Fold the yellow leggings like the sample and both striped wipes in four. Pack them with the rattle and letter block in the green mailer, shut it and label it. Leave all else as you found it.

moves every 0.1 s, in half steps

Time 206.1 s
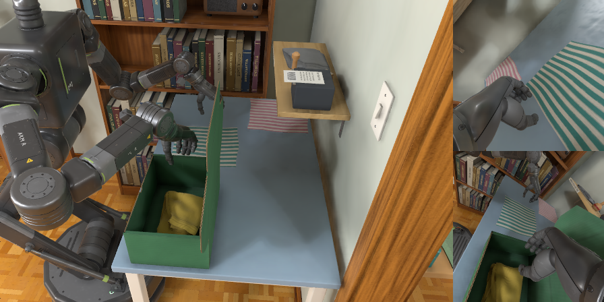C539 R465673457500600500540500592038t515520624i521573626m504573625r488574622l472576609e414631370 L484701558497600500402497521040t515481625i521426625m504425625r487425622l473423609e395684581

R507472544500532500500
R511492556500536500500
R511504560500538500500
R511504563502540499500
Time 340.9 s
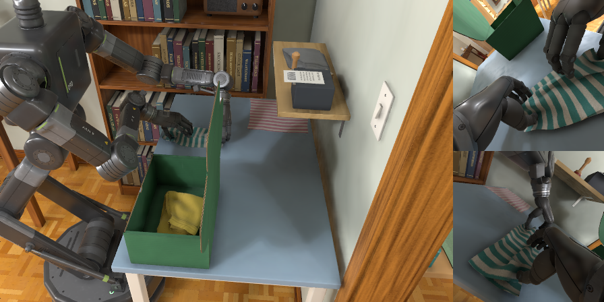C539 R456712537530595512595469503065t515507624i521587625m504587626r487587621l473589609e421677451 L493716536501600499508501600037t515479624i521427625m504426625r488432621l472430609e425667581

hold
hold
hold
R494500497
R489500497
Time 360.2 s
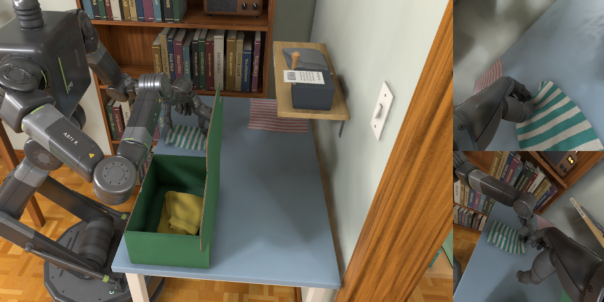C539 R460671502503600508539491591065t515507624i521587625m504587626r487587621l473589609e436650403 L485716539502600500401502515002t516459623i521442625m504442624r488445622l472443609e393685580

Li499505499l500501500
Lm500503499
Lt501493497
Li500506498r500501500
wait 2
L497498502
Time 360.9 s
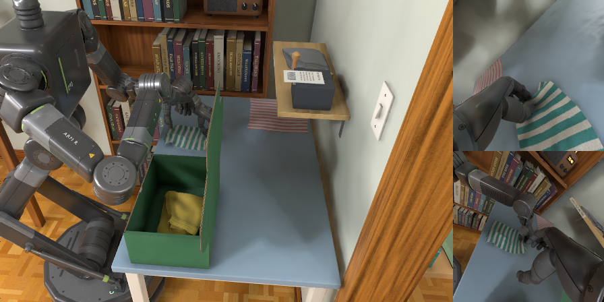C539 R460671502503600508539491591065t515507624i521587625m504587626r487587621l473589609e436650403 L485716539502600500401502515001t516459623i521443625m504443624r488447622l472444609e393686580

L496492500500500500500
L496486500
L496482500499500498500
L494480501500500496500
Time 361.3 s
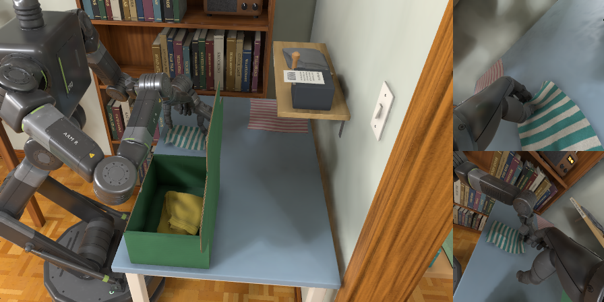C539 R460671502503600508539491591065t515507624i521587625m504587626r487587621l473589609e436650403 L484714540502600500401502515001t516459623i521443625m504443624r488447622l472444609e393685580

L491478500499500494500
L489476501499500494500
L489476501499500494500
L489478501499500494500
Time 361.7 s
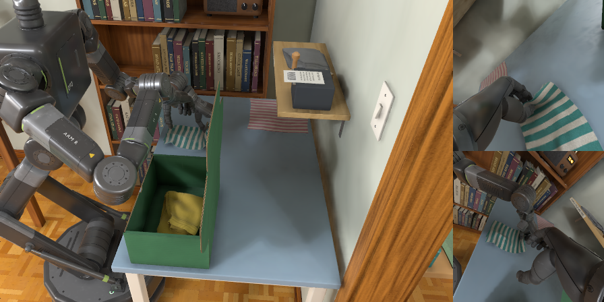C539 R460671502503600508539491591065t515507624i521587625m504587626r487587621l473589609e436650403 L483710540506600499401506515001t516459623i521443625m504443624r488447622l472444609e391685582

L489478501499500494500
L489478501500500496500
L489478501500500496500
L493484500500500496500
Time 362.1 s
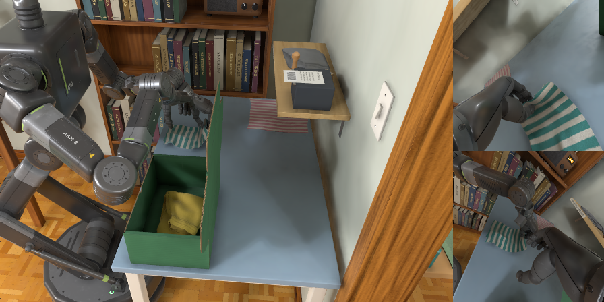C539 R460671502503600508539491591065t515507624i521587625m504587626r487587621l473589609e436650403 L481706540510599498402510515001t516459623i521443625m504443624r488447622l472444609e389685583

hold
hold
hold
L491498500501500497500
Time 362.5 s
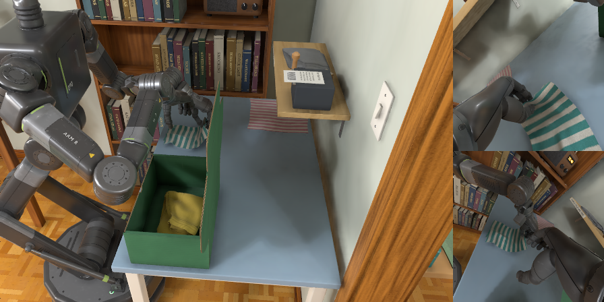C539 R460671502503600508539491591065t515507624i521587625m504587626r487587621l473589609e436650403 L481705540511599498402511515001t516459622i521443625m504443624r488447622l472444609e388685583

L481496504499500494500
L477496504499500489500
L476494502499500489500
L476494502499500489500
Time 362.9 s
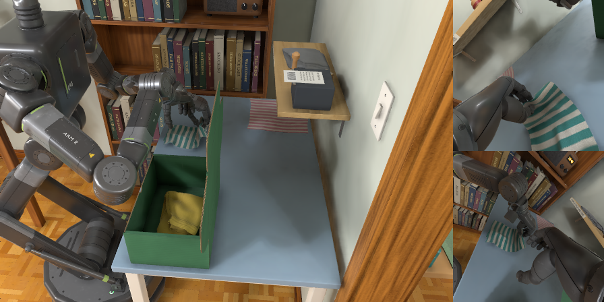C539 R460671502503600508539491591065t515507624i521587625m504587626r487587621l473589609e436650403 L477704541517599498403517515001t516459622i521443625m504443624r488447622l472444609e382686585

L476494502499500489500
L477496504499500489500
L477496504499500489500
L477500504499500489500
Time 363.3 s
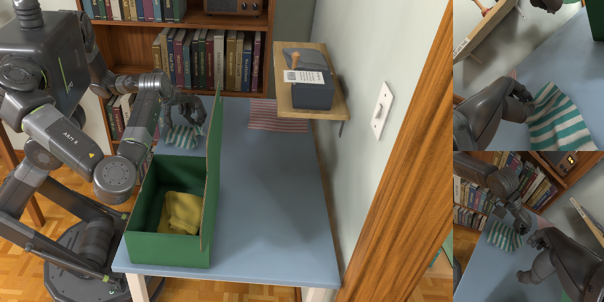C539 R460671502503600508539491591065t515507624i521587625m504587626r487587621l473589609e436650403 L472703542525597496404525515001t516459622i521443625m504443624r488447622l472444609e374685587

L478502501499500489500
L478504501499500489500
L479504503499500489500
L479506503499500489500
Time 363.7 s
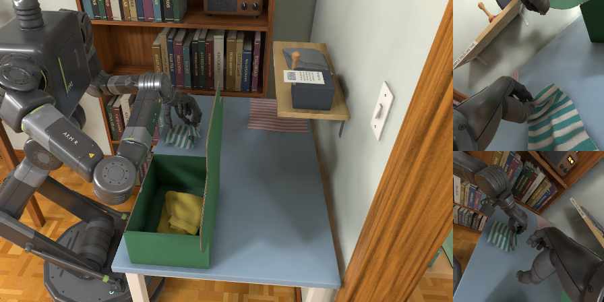C539 R460671502503600508539491591065t515507624i521587625m504587626r487587621l473589609e436650403 L469704542531595496406531514001t516459622i521443625m504443624r488447622l472444609e366685587

L479506503499500489500
L479506503499500489500
L479506503499500489500
L480508502499500489500
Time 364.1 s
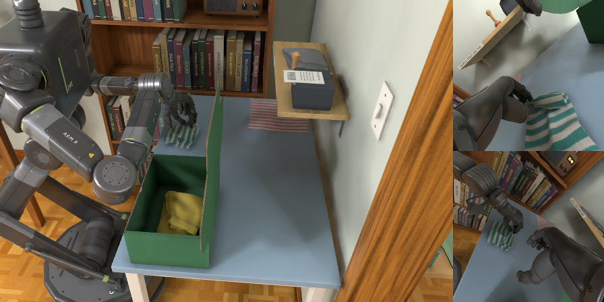C539 R460671502503600508539491591065t515507624i521587625m504587626r487587621l473589609e436650403 L464706543539592494409539514001t516459622i521443625m504443624r488447622l472444609e357683587

L482510501498500488500
L485510502498500488500
L485510502499500489500
L485510502499500489500
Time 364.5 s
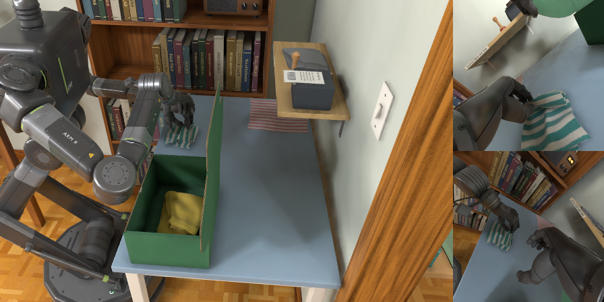C539 R460671502503600508539491591065t515507624i521587625m504587626r487587621l473589609e436650403 L461708543546588493413547514001t516459622i521443625m504443624r488447622l472444609e349682585

L485512502499500489500
L485512502499500489500
L485510502499500489500
L489506501
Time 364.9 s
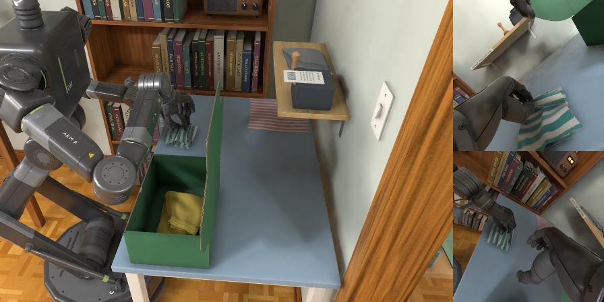C539 R460671502503600508539491591065t515507624i521587625m504587626r487587621l473589609e436650403 L459710544552585492416553513001t516459622i521443625m504443624r488447622l472444609e342681581

hold
hold
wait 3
L503500498
hold
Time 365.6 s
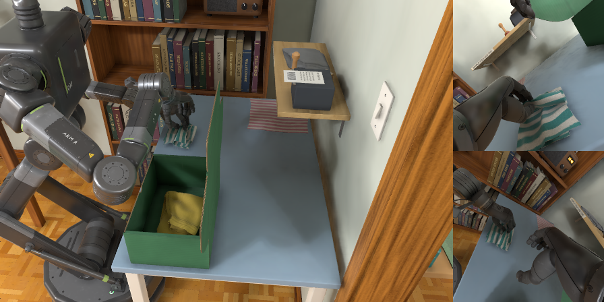C539 R460671502503600508539491591065t515507624i521587625m504587626r487587621l473589609e436650403 L458710544553585492416553513001t516459622i521443625m504443624r488447622l472444609e340681580

hold
hold
L500498500501500502500t500493498
L500496500500500504500t500499499i500500499m500498500r500495500l500496501
L500496500501500506500t499511501i500492500m500490501r500491500l500490501
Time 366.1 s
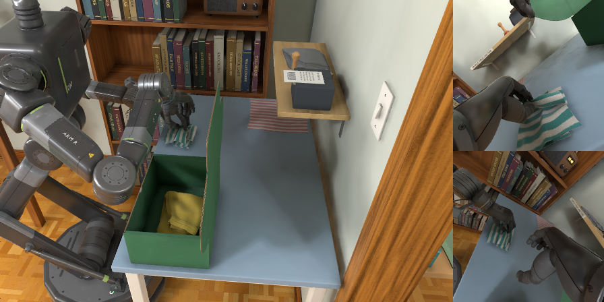C539 R460671502503600508539491591065t515507624i521587625m504587626r487587621l473589609e436650403 L459710544552585492416552513001t516459622i521443625m504443624r488446622l472443609e341681581

L499496498501500506500t499519502i500486501m500486501r500482500l499485500
L499496498501500506500i500487501m500488501r500486500l500487499
L499494498501500506500t500510501r500491500l501492499
L500494500501500506500l501496500
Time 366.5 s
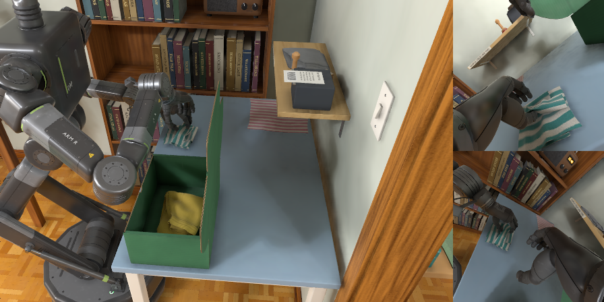C539 R460671502503600508539491591065t515507624i521587625m504587626r487587621l473589609e436650403 L458709544548587493414549513033t515477624i521429625m504429625r488429622l472428609e343681583

L500496500501500506500
L500496500501500506500l500499500
L499496498501500506500t500502500i500499500m500498500r500498500l500498500
L497496499501500506500t500508500i500493500m500493500r500492500l500492500
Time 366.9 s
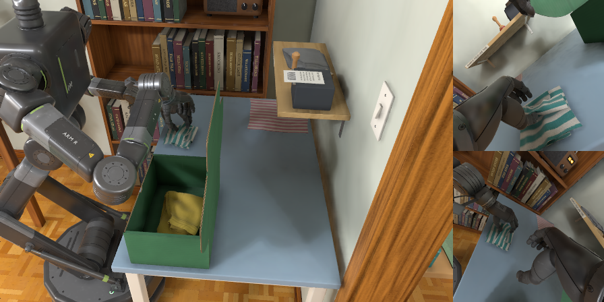C539 R460671502503600508539491591065t515507624i521587625m504587626r487587621l473589609e436650403 L458709544544589494412545514036t515478624i521428625m504428626r488428622l473426609e345681585

L498498501500500504500t500513500i500488500m500488500r500487500l500488500
L498498501500500504500t500516500i500484500m500484500r500485500l500485499
L500498500501500506500t500517500i500483500m500483500r500483500l500486497
L499496498501500506500t500513500i500487500m500487500r500487500l500490497
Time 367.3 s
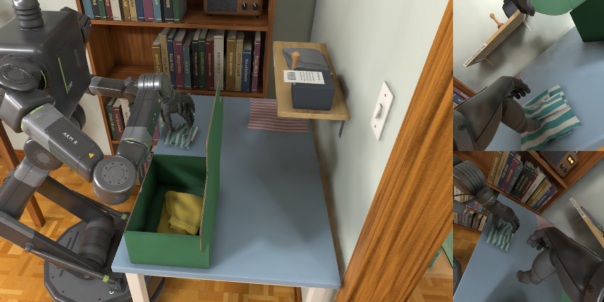C539 R460671502503600508539491591065t515507624i521587625m504587626r487587621l473589609e436650403 L457709544541591494410541514071t515496625i521410626m504410626r488410622l472408608e346681586

L499496498501500506500l500494498
L497498499501500506500
L497498499501500506500
L497498499500500504500
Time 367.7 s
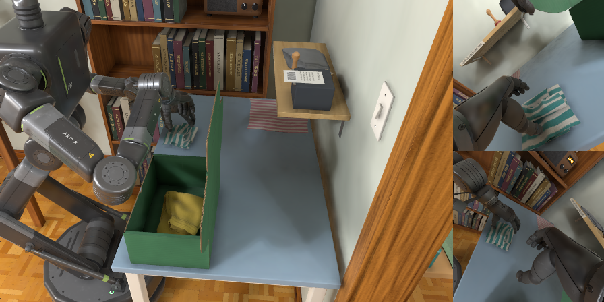C539 R460671502503600508539491591065t515507624i521587625m504587626r487587621l473589609e436650403 L457708544537593495408538514085t515503624i521403626m504403626r487402622l472402606e348681587

L498498501500500504500
L500498500501500506500
L500498500501500506500
L499498498501500506500
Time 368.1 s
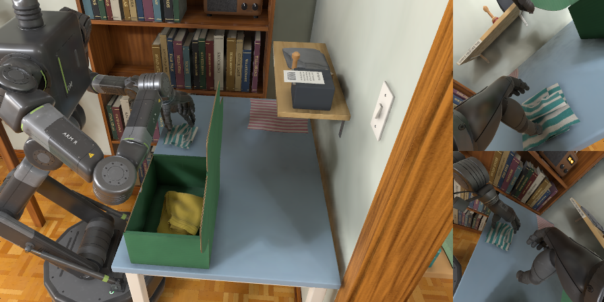C539 R460671502503600508539491591065t515507624i521587625m504587626r487587621l473589609e436650403 L456708544534594495407534514085t515503625i521403626m504403626r487402622l472402606e349681588

L497498499500500504500
L497496499500500504500
L497498499501500506500
L498498501501500506500
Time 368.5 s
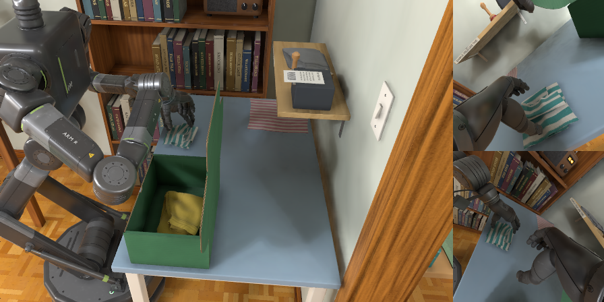C539 R460671502503600508539491591065t515507624i521587625m504587626r487587621l473589609e436650403 L455708544530595496406531514085t515503625i521403626m504403626r487402622l472402606e350681589

L500498500501500506500
hold
hold
hold
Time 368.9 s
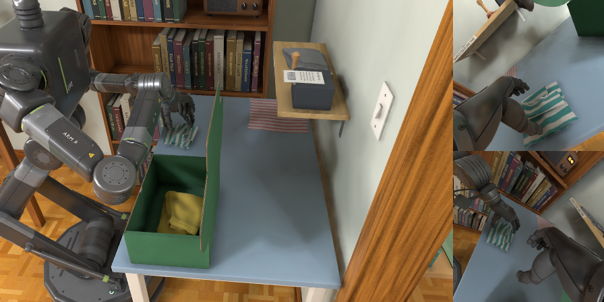C539 R460671502503600508539491591065t515507624i521587625m504587626r487587621l473589609e436650403 L455708544528596496405528515085t515503625i521403626m504403626r487402622l472402606e352681589

L500500500500500509500
L502504499501500518500
L503504498501500522500
L503506498501500522500
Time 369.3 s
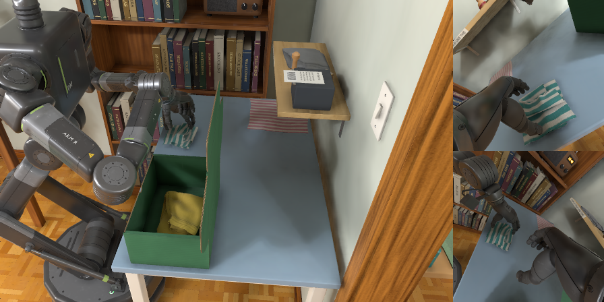C539 R460671502503600508539491591065t515507624i521587625m504587626r487587621l473589609e436650403 L455709544517599496403517515085t515503625i521403626m504403626r487402622l472402606e357681590

L502506499503500521500
L502506499502502520500
L499504498501502518500
L497504499499500514500
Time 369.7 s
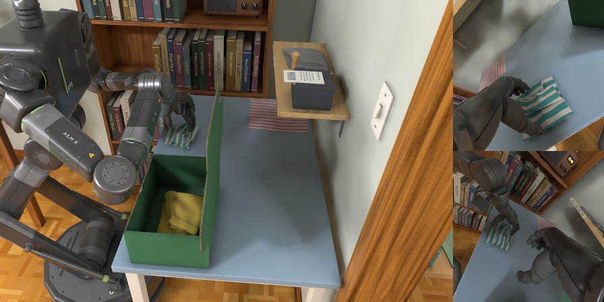C539 R460671502503600508539491591065t515507624i521587625m504587626r487587621l473589609e436650403 L455710544504600497401504515085t515503625i521403626m504403626r487402622l472402606e364682591

L496504500498500513500
L497502502499500510500
L497502502499500510500
L496502500498500508500
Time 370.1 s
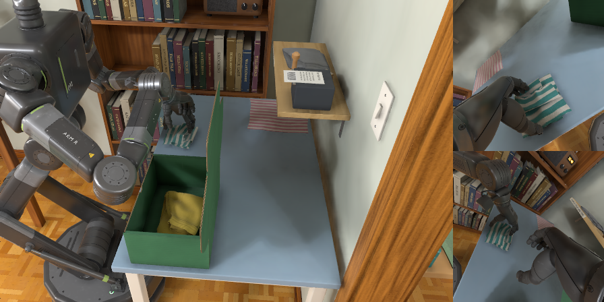C539 R460671502503600508539491591065t515507624i521587625m504587626r487587621l473589609e436650403 L454711545497600496401497515085t515503625i521403626m504403626r487402622l472402606e367682592

L491504500499500505500
L489502501499500503500
L485500502
L485500502
